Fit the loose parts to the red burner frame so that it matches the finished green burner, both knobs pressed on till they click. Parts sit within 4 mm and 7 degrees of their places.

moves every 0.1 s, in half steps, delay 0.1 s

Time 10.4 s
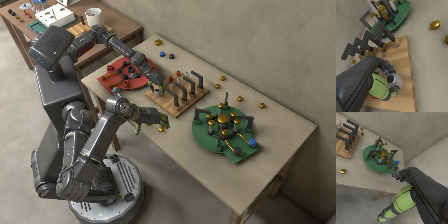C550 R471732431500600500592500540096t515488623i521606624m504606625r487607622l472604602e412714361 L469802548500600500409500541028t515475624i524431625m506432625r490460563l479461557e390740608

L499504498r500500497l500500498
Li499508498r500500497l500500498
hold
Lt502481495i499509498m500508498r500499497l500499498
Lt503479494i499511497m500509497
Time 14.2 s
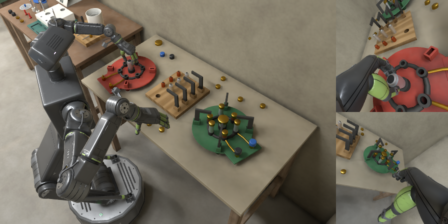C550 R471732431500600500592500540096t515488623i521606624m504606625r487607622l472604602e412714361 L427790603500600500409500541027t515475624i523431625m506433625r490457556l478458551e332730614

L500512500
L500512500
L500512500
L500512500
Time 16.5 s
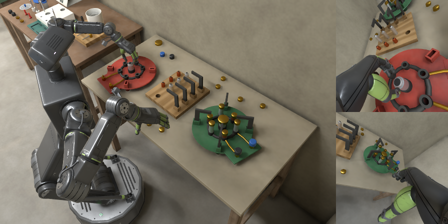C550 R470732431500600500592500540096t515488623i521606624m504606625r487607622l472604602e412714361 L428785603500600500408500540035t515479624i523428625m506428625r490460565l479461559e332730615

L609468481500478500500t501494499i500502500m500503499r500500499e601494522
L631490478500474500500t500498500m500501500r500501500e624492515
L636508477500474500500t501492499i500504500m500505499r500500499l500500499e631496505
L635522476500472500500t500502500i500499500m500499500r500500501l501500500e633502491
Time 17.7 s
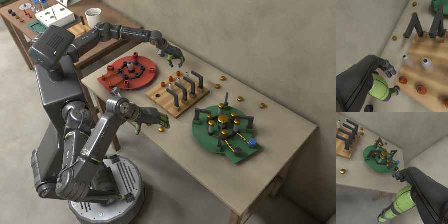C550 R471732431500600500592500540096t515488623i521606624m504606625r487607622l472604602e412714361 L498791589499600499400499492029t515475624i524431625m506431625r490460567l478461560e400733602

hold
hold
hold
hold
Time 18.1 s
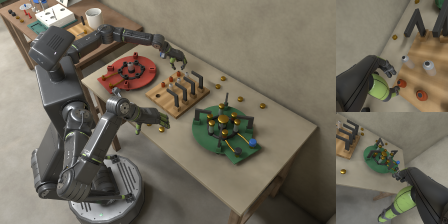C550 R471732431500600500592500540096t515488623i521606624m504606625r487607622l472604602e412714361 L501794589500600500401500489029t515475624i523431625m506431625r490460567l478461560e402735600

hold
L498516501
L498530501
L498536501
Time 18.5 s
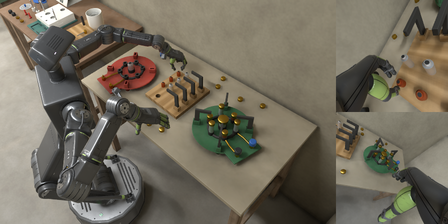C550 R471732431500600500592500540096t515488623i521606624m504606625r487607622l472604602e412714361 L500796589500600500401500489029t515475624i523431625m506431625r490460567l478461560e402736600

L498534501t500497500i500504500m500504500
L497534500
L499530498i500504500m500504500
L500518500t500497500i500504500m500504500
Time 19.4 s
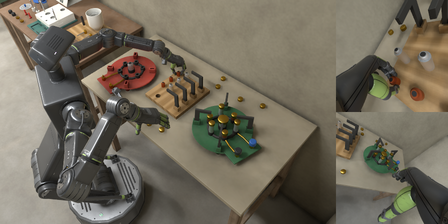C550 R471732431500600500592500540096t515488623i521606624m504606625r487607622l472604602e412714361 L501805589500600500401500489019t515472624i524437626m506439626r490460567l478461560e403741599

Lt502478493i498511497m499508496l501500497
Lt501484495i499508498m500507497r500500497
L500492500t501484495i499509497m500508497r500500497l500500497
L500476500t501484495i499510497r500500497
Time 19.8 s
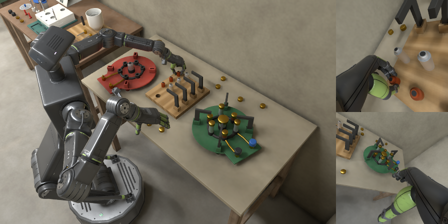C550 R471732431500600500592500540096t515488623i521606624m504606625r487607622l472604602e412714361 L500805589500600500401500489016t516469624i524438625m506439625r490460563l479461557e402741599

L500458500t501483495r500500497l500500498
L497448500r500500497l500499498
L482442506t501480493i498511496m500509496l501499498e477464519
L455434520500496500500t502477492i497512496m500511495r500499497l500499498e454456535
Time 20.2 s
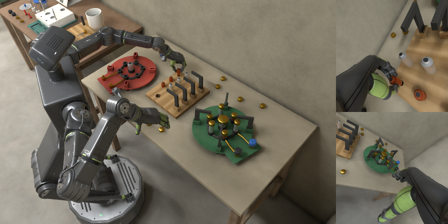C550 R471732431500600500592500540096t515488623i521606624m504606625r487607622l472604602e412714361 L500797589500600500401500489015t516470624i524439625m506439625r490460560l479460554e402737600

L425434533500494500500l500499498
L402442542500494500500m499511495
L389452547498492501500r499499499l500499499
L383464549498492501500
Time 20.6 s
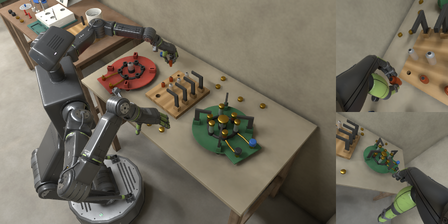C550 R471732431500600500592500540096t515488623i521606624m504606625r487607622l472604602e412715361 L487783596500600501401501486015t515469624i523438625m507439625r490459557l478459552e388730610

L379478551498492501500
L378492552498492501500r500498499e377492521
L378506552498490501500
L380518553498490501500
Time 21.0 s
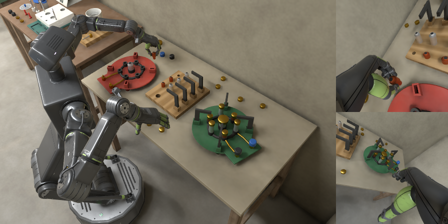C550 R471732431500600500592500540096t515488623i521606624m504606625r487607622l472604602e412714361 L461778607500600500402501479015t515469624i523438625m506439625r490458556l478458551e362728617

L388532550500492503500
L404542541501494502500
L432550529500496500500
L464548515
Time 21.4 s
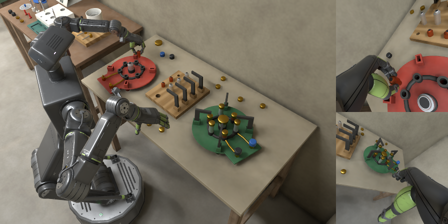C550 R470732431500600500592500540096t515488623i521606624m504606625r487607622l472604602e412714361 L438783618500600500404500473015t515469624i523438625m506439625r490457556l478458551e338729616

L489536505
L498518501
hold
hold
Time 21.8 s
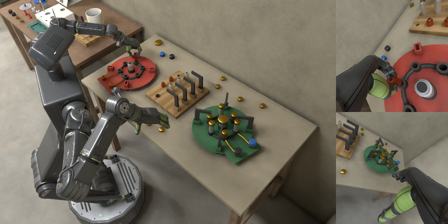C550 R471732431500600500592500540096t515488623i521606624m504606625r487607622l472604602e412714361 L434791620501600500404500473015t515469624i523438625m506439625r490457556l478458551e334730615

hold
L500504500
L502506499
L502508499
L502508499
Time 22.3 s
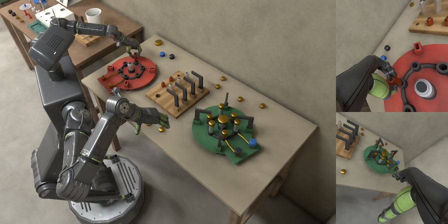C550 R471732431500600500592500540096t515488623i521606624m504606625r487607622l472604602e412714361 L434791620500600500404500473015t515469624i523438625m506439625r490457556l478458551e335730615

L500510500
L500512500
L500514500
L500514500
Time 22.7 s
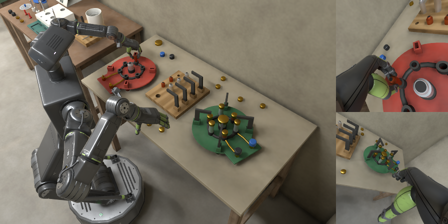C550 R471732431500600500592500540096t515488623i521606624m504606625r487607622l472604602e412714361 L434793620500600500404500473015t515469624i523438625m506439625r490457556l478458551e335730615

L500512500
L500512500
L500514500
L500514500
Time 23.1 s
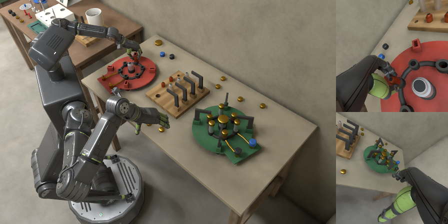C550 R471732431500600500592500540096t515488623i521606624m504606625r487607622l472604602e412714361 L434796620500600500404500473015t515469624i523438625m506439625r490457556l478458551e336731615

L500512500
L500512500
L500510500
hold
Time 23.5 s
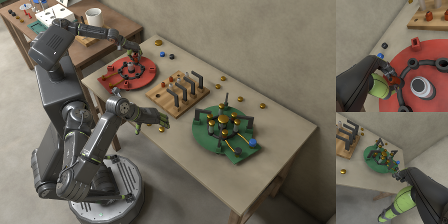C550 R470732431500600500592500540096t515488623i521606624m504606625r487607622l472604602e412714361 L434798620501600500404501473015t515469624i523439625m506440625r490457556l478458551e336731616

hold
L499506498t501484495i499509497m500507497
L499502498t500495499i500503499m500502499
Lt500501500i500499500m500499500
Lt500503500i499497500m500497500
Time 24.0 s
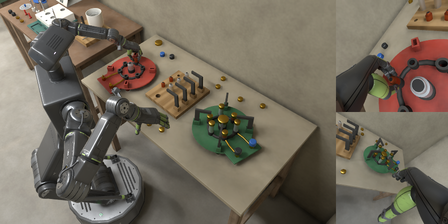C550 R471732431500600500592500540096t515488623i521606624m504606625r487607622l472604602e412714361 L434798620501600500404500472017t515470624i524438625m506439625r490457556l478458551e336731616

Lt500505500i499494500m500494500
Lt500506500i500493500m500492500r500501502l500500503
Lt500503500m500495500r500502506l501502505
Li501498500r500501504l501503504
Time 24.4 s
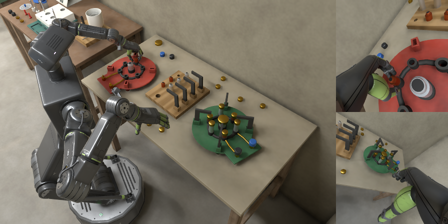C550 R471732431500600500592500540096t515488623i521606624m504606625r487607622l472604602e412714361 L434798619500600500404500473029t515476624i523431625m506431625r490458557l478458553e336731615

L500496500r500501506l500502504
L500476500i500501500r500501505l500501504
L501452502500498500500t500504500i500496500m500495500r500502503l500500502
L510438507500496500500r500500502l501500502
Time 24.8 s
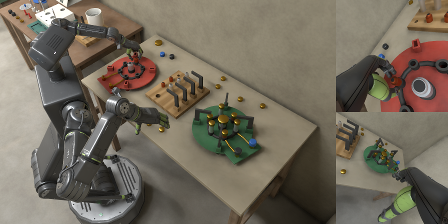C550 R471732431500600500592500540096t515488623i521606624m504606625r487607622l472604602e412714361 L434794620500600500404500472030t515476624i524430625m506431625r490460565l478461559e335731615

L524438517500492500500r500500501
L549450534500482500500
L571468548498474501500e576490515
L589496560498468501500e600494513
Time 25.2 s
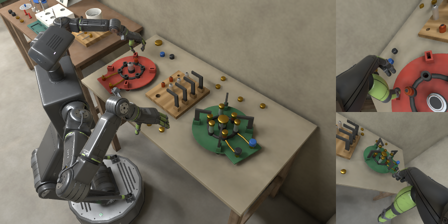C550 R470732431500600500592500540096t515488623i521606624m504606625r487607622l472604602e412714361 L441782625501600500407500463038t515480624i524426625m506426625r490460566l479461560e340730616

L596522567501466502500e611500505
L597546568503464500500e619514494
L593554566502464499500e617516486
L582562557502468499500
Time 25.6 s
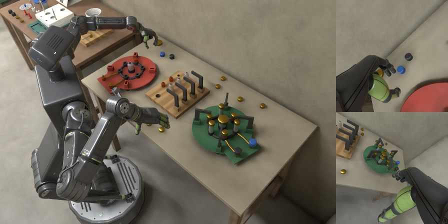C550 R471732431500600500592500540096t515488623i521606624m504606625r487607622l472604602e412714361 L462787638499600499419499441039t515480624i524426625m506426625r490460566l479461560e363730617

L566562549503474498500
L544556530503484498500
L523546518502490499500
L509526509
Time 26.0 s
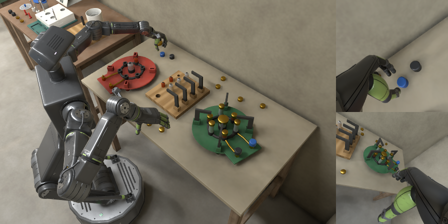C550 R471732431500600500592500540096t515488623i521606624m504606625r487607622l472604602e412714361 L475799647500600499430499429039t515480624i524426625m506426625r490460566l479461560e383735611

hold
L498502501
hold
hold
hold
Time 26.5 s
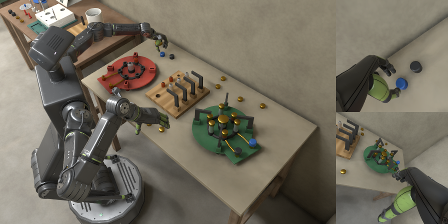C550 R471732431500600500592500540096t515488623i521606624m504606625r487607622l472604602e412714361 L475801647500600499431500428039t515480624i524426625m506426625r490460566l479461560e385737610

L499516498
L498530497
L498536497
L499536498t500495500i500505500m500504500
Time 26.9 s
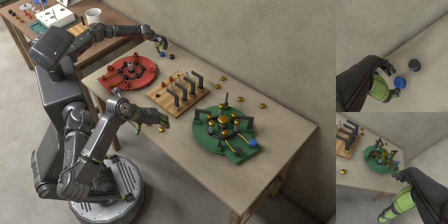C550 R471732431500600500592500540096t515488623i521606624m504606625r487607622l472604602e412714361 L475805647500600500431500428039t515480624i524426625m506426625r490460566l479461560e386738610

L500534500
L500530500t500495500i500505500m500504500
L500516500t500496500i500505500m500504500
Lt500502500i500501500m500504500
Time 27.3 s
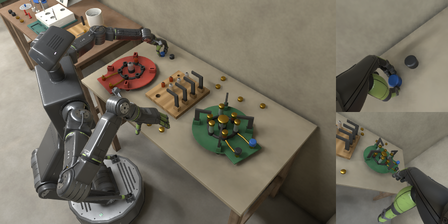C550 R471732431500600500592500540096t515488623i521606624m504606625r487607622l472604602e412714361 L475811647500600499431500428030t515476624i524431626m506430625r490460566l479461560e387742609

L497504500t501500500i499502500m501500500
Lt501485496i499508498m500505498r500500499l500500499
Lt503470491i498514496m500511496r500500497l500500497
Lt504463485i498519494m499516494l501500497
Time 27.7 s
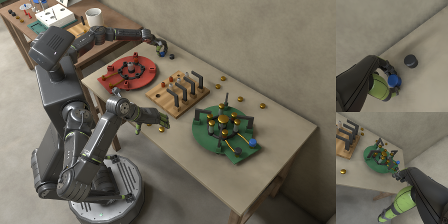C550 R471732431500600500592500540096t515488623i521606624m504606625r487607622l472604602e412714361 L475811647500600499431500428027t515474624i524432626m506432625r490460565l479461559e387742609

L500500500r500500497
L500492500t504465485i497520493m499517493r500500497l501499497
L500482500
L500464500r500500497l500500498
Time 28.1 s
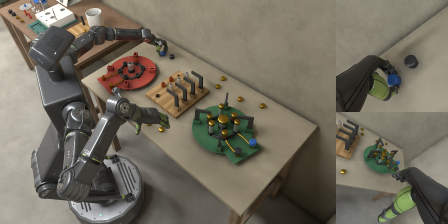C550 R471732431500600500592500540096t515488623i521606624m504606625r487607622l472604602e412714361 L475810647500600500431500428024t515472624i525433625m506432625r490460561l479460555e387742609

L499446498r500499497l500500498e491468509
L497430500e488460511
L499424498
L497436500r500499498l500499498
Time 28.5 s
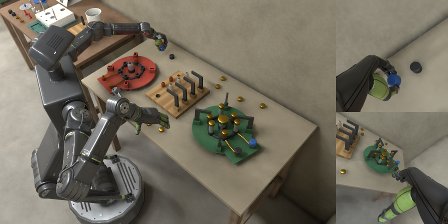C550 R471732431500600500592500540096t515488623i521606624m504606625r487607622l472604602e411714361 L475798647500600500431500428024t515472624i524433625m506432625r490459558l479460553e385736610

L500450500
L500476500
Lr499499499l500499499
hold
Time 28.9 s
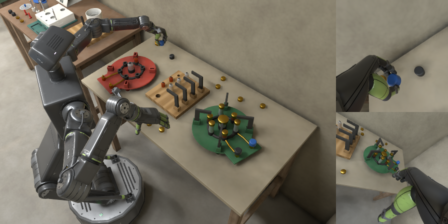C550 R471732431500600500592500540096t515488623i521606624m504606625r487607622l472604602e412714361 L475789647500600500431500428024t515472624i524433625m506432625r490458557l479459551e384732611

hold
B501497503
B502488513
B505475526
B508462539
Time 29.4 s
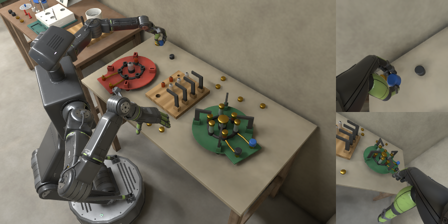C550 R472732432500600500591500542096t515488623i521606624m504606625r487607622l472604602e415714360 L474789648500600499432500427024t515472624i524433625m506432625r490458556l478458551e383732610

B510453549
B512447555
B513444558
B512445558
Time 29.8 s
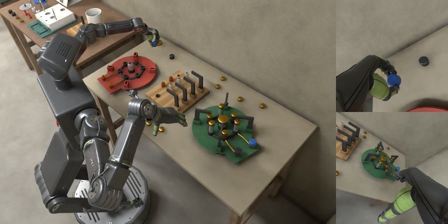C550 R490732431500600500584500554096t515488623i521606624m504606625r487607622l472604602e443714352 L462789645500600500442500418024t515472624i524433625m506432625r490458556l478458551e377732596

B511450553
B510457545
B507468534
B504480521
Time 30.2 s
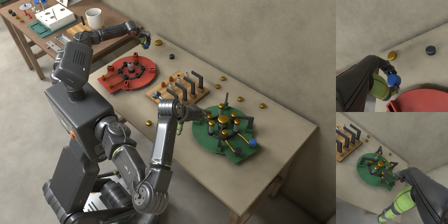C550 R511732433500600500575500566096t515488623i521606624m504606625r487607622l472604602e476714349 L450789640500600500456500410024t515472624i524433625m506432625r490458556l478458551e373732578

L494504502500500500500
hold
L496502501
hold
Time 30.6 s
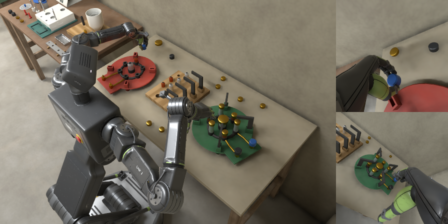C550 R516732435500600500572500569096t515488623i521606624m504606625r487607622l472604602e485714349 L447789639500600500459500409024t515472624i524433625m506432625r490458556l478458551e372732574

hold
hold
hold
hold
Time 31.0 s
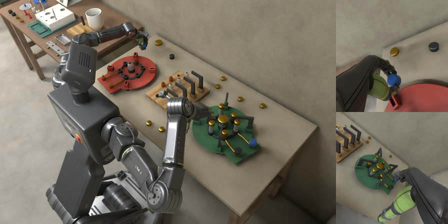C550 R516732435500600500572500569096t515488623i521606624m504606625r487607622l472604602e484714348 L447789639500600500459500409024t515472624i524433625m506432625r490458556l478458551e372732574

L490478485500510500500
L477456465500520500500
L458446437500538500500
L442450411500556500500
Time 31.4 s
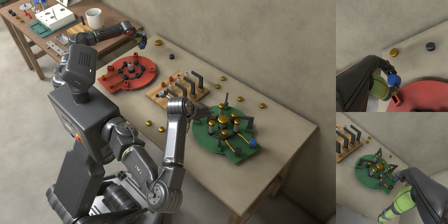C550 R516732435500600500572500569096t515488623i521606624m504606625r487607622l472604602e484714348 L444784636500600500453500412024t515472624i524433625m506432625r490458556l478458551e367730575

L432458396500566500500
L430472390500568500500
L430488388498568501500
L429498389498570501500
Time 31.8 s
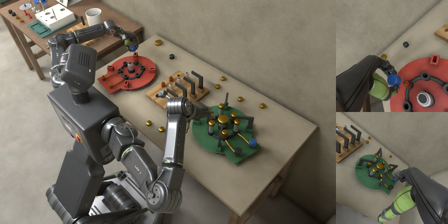C550 R515732435500600500572500569096t515488623i521606624m504606625r487607622l472604602e484714348 L431775615500600501420501441024t515472624i524433625m506432625r490458556l478458551e341728570

L430506390497570500500
L429516389497570500500
L431524389498570501500
L433534391498568501500
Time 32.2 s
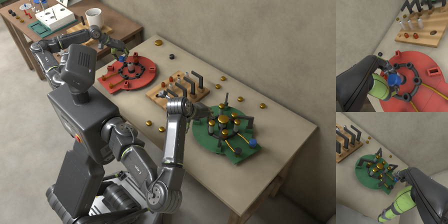C550 R515732435500600500572500569096t515488623i521606624m504606625r487607622l472604602e484714348 L415776592501600501401501487024t515472624i524433625m506432625r490458556l478458551e322729559

L438544402497560502500
L447552418497552502500
Re500498500 L465552444498536501500e482506481
L481546469498520501500
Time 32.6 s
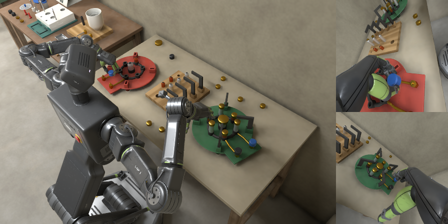C550 R515732435500600500572500569096t515488623i521606624m504606625r487607622l472604602e484714348 L401784572500600501405500532024t515472624i524433625m506432625r490458556l478458551e312728551

L492526489
L498512497498504501500
hold
L500502500
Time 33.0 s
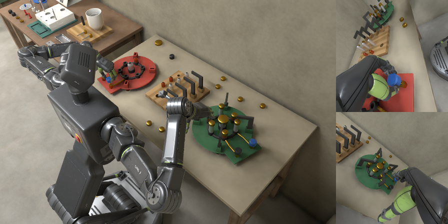C550 R515732435500600500572500569096t515488623i521606624m504606625r487607622l472604602e484714348 L399789567500600500409500540024t515472624i524433625m506432625r490458556l478458551e311729550

hold
L498506501i497521492r500499500
L500512503
L500514503
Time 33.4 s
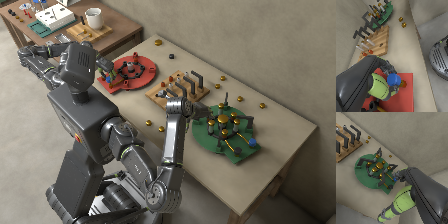C550 R515732435500600500572500569096t515488623i521606624m504606625r487607622l472604602e484714348 L399790568500600500409500541024t515472624i525433625m506432625r490457556l478458551e311729550

L500514503
L501514502
L500514500
L500514500
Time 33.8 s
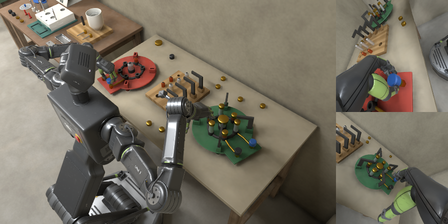C550 R515732435500600500572500569096t515488623i521606624m504606625r487607622l472604602e484714348 L399793568500600500409500541024t515472624i525434625m506432624r490457556l478458551e312729550

L500512500
L501512502
L500514500
L500514500
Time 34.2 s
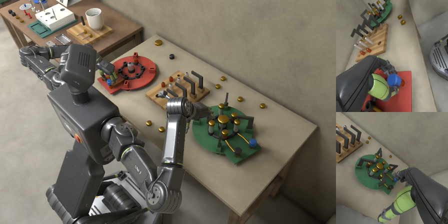C550 R515732435500600500572500569096t515488623i521606624m504606625r487607622l472604602e484714348 L399795568500600500409500541024t515472624i525434625m506432624r490457556l478458551e312729551

L500514500
L500514500
L500514500
L500518500
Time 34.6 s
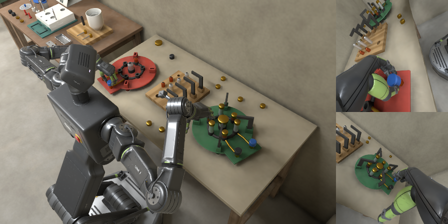C550 R515732435500600500572500569096t515488623i521606624m504606625r487607622l472604602e484714348 L399797568500600500409500541024t515473624i525434625m506433624r490457556l478458551e312729551

L500522500
L498526501
L498526501i496517494
L501504502500500500500
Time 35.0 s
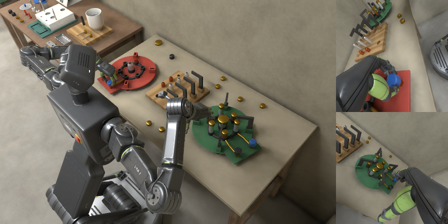C550 R515732434500600500572500569096t515488623i521606624m504606625r487607622l472604602e484714348 L399797568501600501409500541023t515473624i525435624m506434623r490457556l478458551e312729551

L500502503
hold
hold
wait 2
L500506503
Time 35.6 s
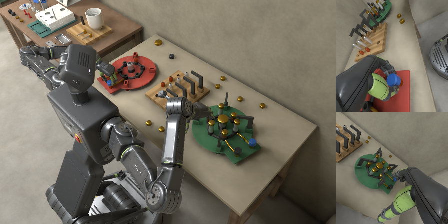C550 R515732435500600500572500569096t515488623i521606624m504606625r487607622l472604602e484714348 L399797568501600500409501541024t514473624i524434625m506433624r490457556l478458551e312729551

hold
L500502503
L500498503
L500496503
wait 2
L501500502t502481494i499510497m500509497
L501504502t501500500i500501500m500501500
Lt500502500i500498500m500498500
L500504503498500501500t500503500i499496500m500496500
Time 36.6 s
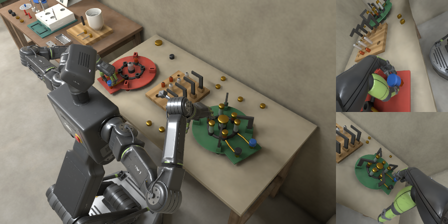C550 R515732435500600500572500569096t515488623i521606624m504606625r487607622l472604602e484714348 L399797568501600500409501541026t514474624i525434625m506433624r490457556l478458551e312729551

Lt500507500i499492500m500492500r500501502l500501501
Lt500507500i499492500m500492500r500500504l501502505
Lt500504500m500497500r500502506l500501504
Li500500501m500501500r500501503l501502504
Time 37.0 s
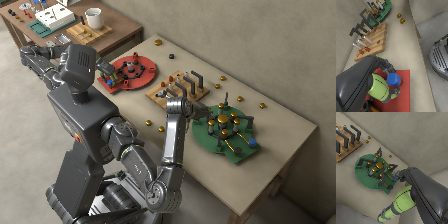C550 R515732435500600500572500569096t515488623i521606624m504606625r487607622l472604602e484714348 L399797568500600500409500541040t514480624i524426625m506425624r490458558l478460552e312729551

L500496500m500502501r500502504l500501504
L500474500i500502500r500502503l501500504
L503448500500498500500t501496501i500506500m500504501r500501504
L517438500500494500500m500505500
